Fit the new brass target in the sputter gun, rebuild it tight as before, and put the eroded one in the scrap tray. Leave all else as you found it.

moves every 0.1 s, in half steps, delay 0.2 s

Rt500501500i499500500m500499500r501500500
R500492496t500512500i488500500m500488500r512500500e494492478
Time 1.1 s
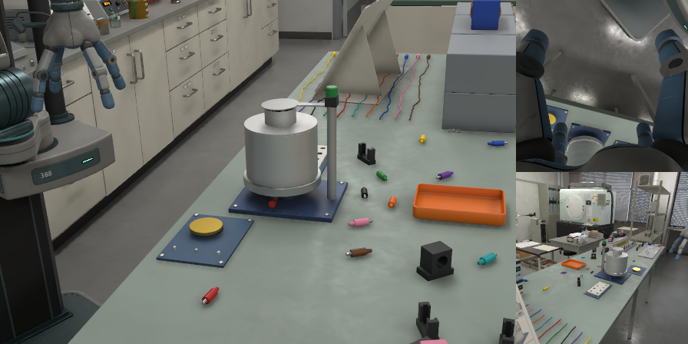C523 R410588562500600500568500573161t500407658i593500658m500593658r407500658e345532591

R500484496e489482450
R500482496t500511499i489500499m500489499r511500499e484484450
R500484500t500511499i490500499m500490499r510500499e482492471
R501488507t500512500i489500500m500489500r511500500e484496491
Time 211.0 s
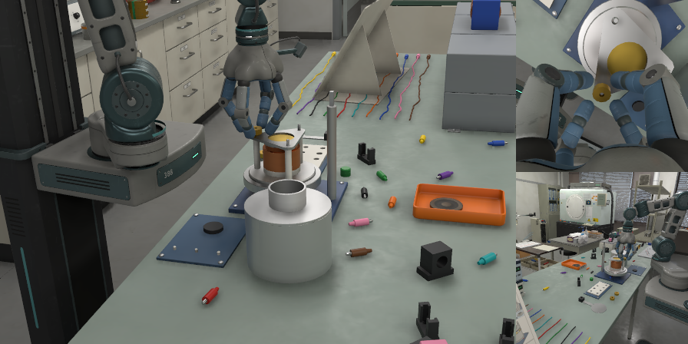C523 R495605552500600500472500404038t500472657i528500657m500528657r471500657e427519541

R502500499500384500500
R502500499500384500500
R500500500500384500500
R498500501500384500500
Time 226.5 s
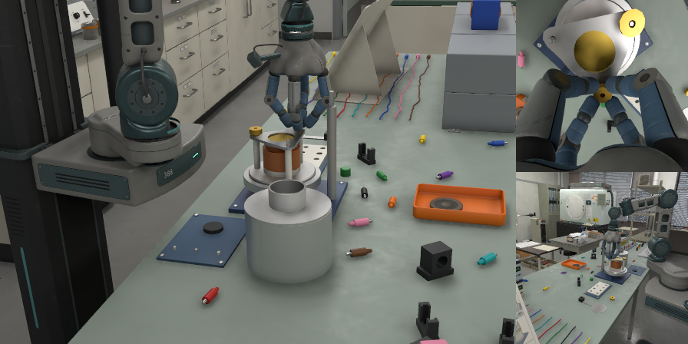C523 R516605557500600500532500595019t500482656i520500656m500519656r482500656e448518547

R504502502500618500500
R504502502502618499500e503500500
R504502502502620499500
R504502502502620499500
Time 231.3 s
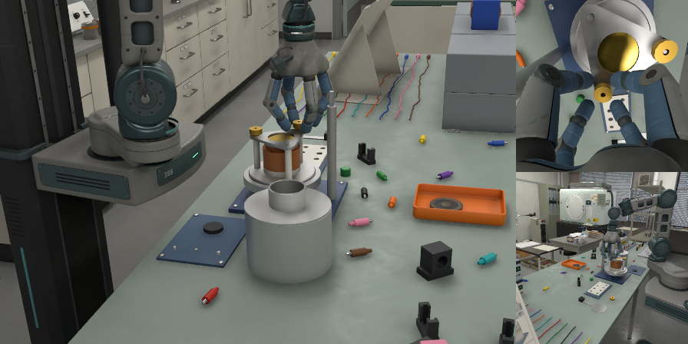C523 R516605558500600500455500589038t500472657i528500657m500529657r472500657e449517547

R499500498500422497500t500511500i488500500m500488500r512500500
R500498500500456500500t500501499i498500499m500497499r503500499
R500500500500492500500t500502497i493500495m500493495r505500496
R500500500500536500500t500507495i486500492m500486492r512500492
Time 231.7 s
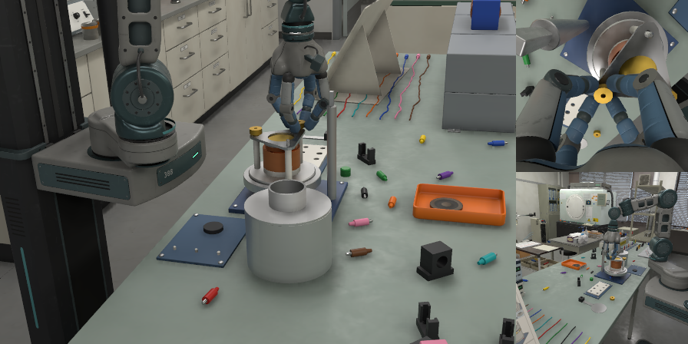C523 R516605558500600500409500542021t500481658i521500658m500521659r481500658e448518546

R500498500500574500500t500507497i487500494m500487494r511500494
R502498499500602500500i488500494m500488494r511500494
R500498500500614500500t500507497i486500493m500486493r513500494
R500498500500620500500t500508496i484500492m500484492r514500493e500500497
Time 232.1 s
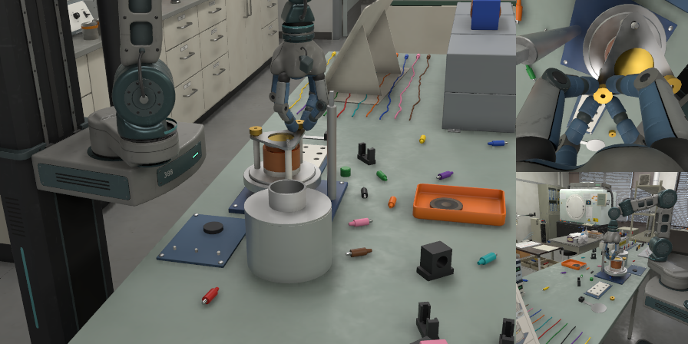C523 R516605557500600500429500570020t500481656i520500656m500520657r482500656e448518546

R501498502500620500500t500509496i483500491m500483491r515500492
R501496502500620500500
R501498502500620500500
R501498502500620500500
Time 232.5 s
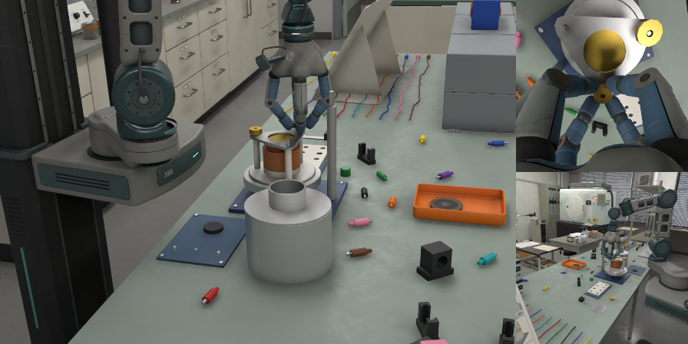C523 R516605557500600500509500600019t500481656i520500656m500519656r482500656e449517547

R501496502500620500500
R502496503500620500500
R502496503499620498500
R502496503500620497500
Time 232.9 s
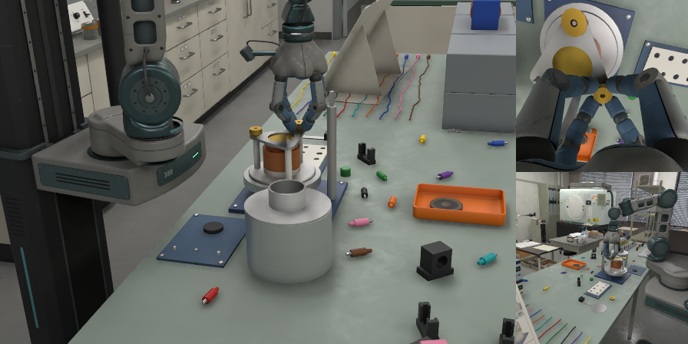C523 R516605557499600500584501555019t500481656i520500656m500519656r482500656e448517548

R502496503502620499500
R504496502502620499500e501500502
R504496502500620500500
R504496502499620498500
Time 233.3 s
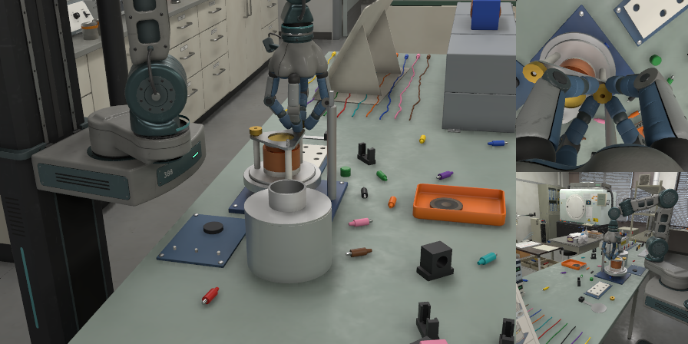C523 R516606557500600500595500469019t500481656i520500656m500519656r482500656e448517549

R504496502499622498500
R504496502500622497500
R506496501500620497500
R504496499500620500500
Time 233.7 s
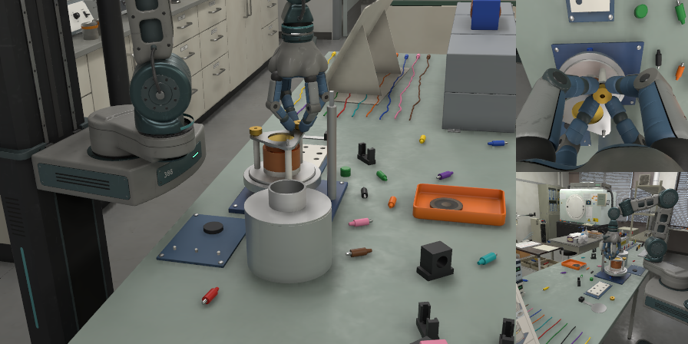C523 R515606557500600500535500406019t500481656i519500656m500519656r482500656e448517551

R504496499500620500500
R504496499499620498500e498502511
R503496500499618498500
R503496500499610498500
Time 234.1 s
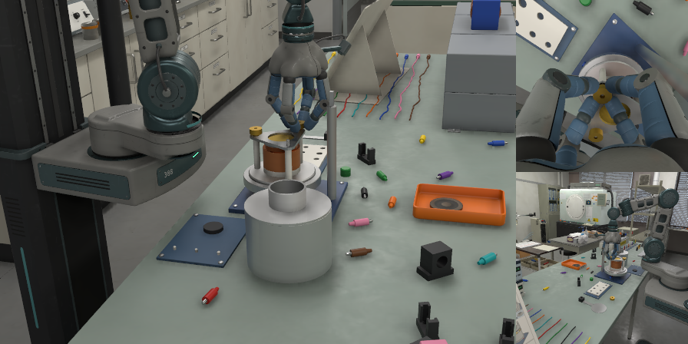C523 R516606558499600500449500414019t500482656i519500656m500519656r482500656e448518554

R503496500499592498500t500507496i488500494m499488494r512500494
R502496499500556500500t500502499i496500498m500496498r504500498
R502496499500522500500t500499500i501500500m500501500r499500500
Rt500497500i503500500m500503500r497500500
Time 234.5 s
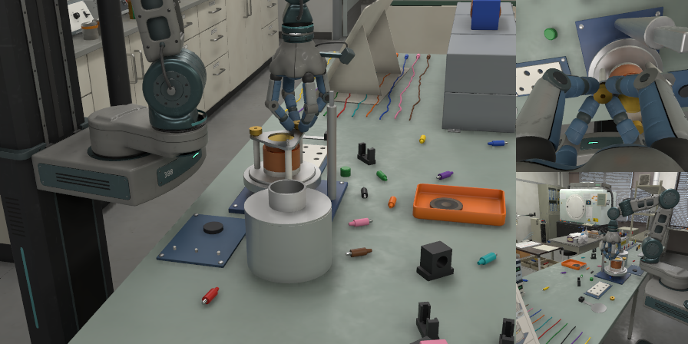C523 R516606558500600500405500470020t500482656i520500656m500520656r482500656e447518558

Rt500495500i505500500m500504500r495500500
Rt500493501i506500500m500506500r493500500
Ri505500501r494500501
R500500500500494500500t500496501
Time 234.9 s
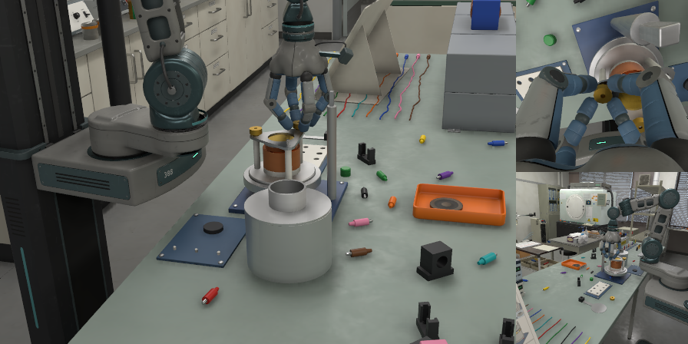C523 R516605558500600500403500475028t500477656i524500656m500524657r477500656e447518558

R500500500500462500500i502500501r498500501
R500500500500426500500t500498501
R500500500500400500500
R500500500500386500500r499500500
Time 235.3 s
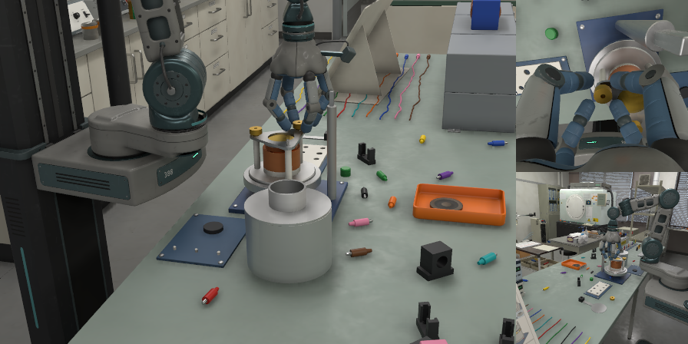C523 R516605558500600500410500457037t500472657i528500657m500528657r473500657e447518558

R500500500500382500500
R500500500500380500500
R500500500500380500500e502498479
R500500500501380502500
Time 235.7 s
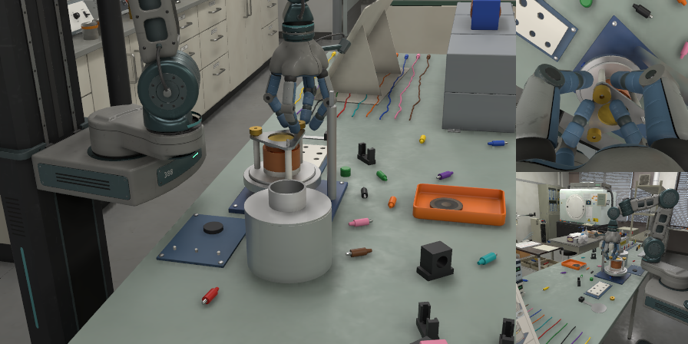C523 R516605558500600500472500404038t500471658i528500657m500528657r472500657e447518554

R499500498501380502500
R500500500500380500500
R500500500500380500500
R500500500500380500500
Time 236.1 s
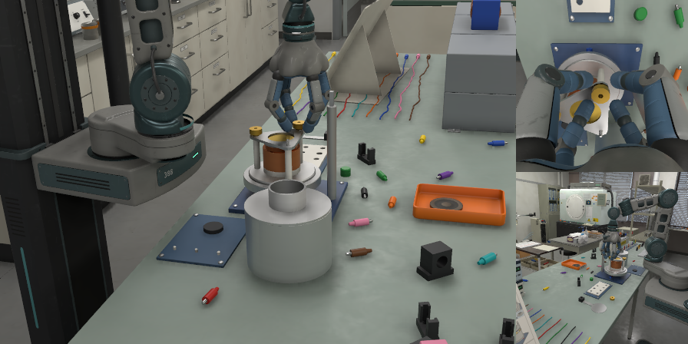C523 R516605558500600500558500418038t500471658i528500657m500528657r472500657e448517551

R500500500500380500500
R500498500500380500500
R500500500500380500500
R500500500500380500500
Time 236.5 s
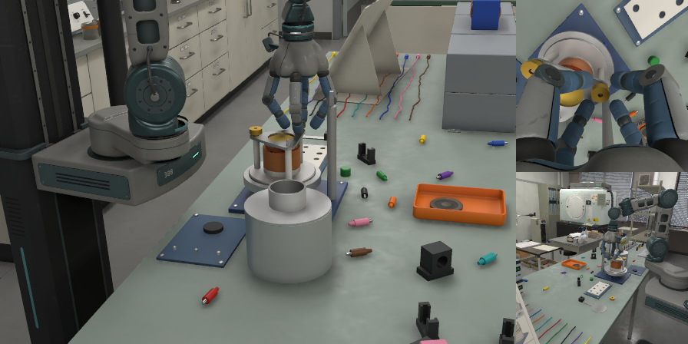C523 R516605558500600500600500494038t500471658i528500657m500528657r472500657e448517549

R500500500500380500500
R500500500498380501500
R500500500498380501500
R500500500500380500500
